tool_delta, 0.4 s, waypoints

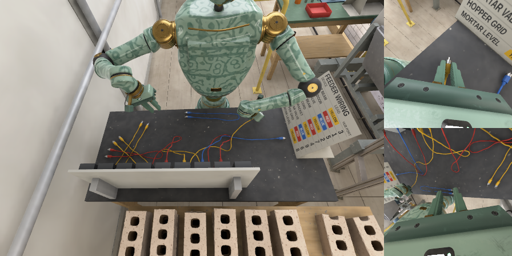R -211 655 492, 35 94 1, -94 35 -5, 26. L 338 938 630, 57 75 33, 50 -1 -86, 13. Base. Camera 969, -6 86 51, 100 7 0

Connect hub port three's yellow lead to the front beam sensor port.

R500501500 L504499434526482463487 B500500500
